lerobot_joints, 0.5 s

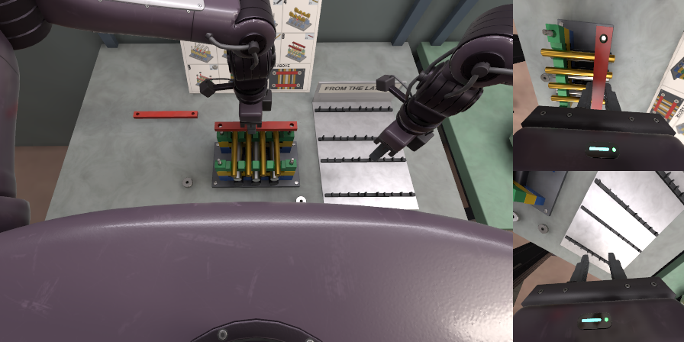R joints 116 71 -126 126 -75 0 -78, 367 -296 169, 0 0 -100, 65 -76 0, 36. L joints 99 13 -110 94 -71 7 82, 450 10 149, 0 0 -100, 100 1 0, 21. Torso joints 841. Base. Head 0 68. Camera 113 -2 671, 37 0 -93, 0 -100 0
{"right_j1.pos": 115.9, "right_j2.pos": 70.5, "right_j3.pos": -126.4, "right_j4.pos": 126.0, "right_j5.pos": -75.4, "right_j6.pos": -0.4, "right_j7.pos": -77.6, "right_grip.pos": 33, "left_j1.pos": 98.6, "left_j2.pos": 12.7, "left_j3.pos": -110.3, "left_j4.pos": 94.2, "left_j5.pos": -70.9, "left_j6.pos": 7.1, "left_j7.pos": 81.5, "left_grip.pos": 19, "t1.pos": 841.4, "forward.pos": 0.0, "left.pos": 0.0, "turn_left.pos": 0.0, "pan.pos": 0.0, "tilt.pos": 67.9}

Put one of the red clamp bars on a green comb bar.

{"right_j1.pos": 115.9, "right_j2.pos": 70.6, "right_j3.pos": -126.4, "right_j4.pos": 126.0, "right_j5.pos": -75.4, "right_j6.pos": -0.4, "right_j7.pos": -77.6, "right_grip.pos": 33, "left_j1.pos": 97.9, "left_j2.pos": 12.7, "left_j3.pos": -110.9, "left_j4.pos": 94.1, "left_j5.pos": -70.2, "left_j6.pos": 5.9, "left_j7.pos": 81.5, "left_grip.pos": 0, "t1.pos": 841.4, "forward.pos": 0.2, "left.pos": 0.0, "turn_left.pos": 0.0, "pan.pos": 0.0, "tilt.pos": 67.9}
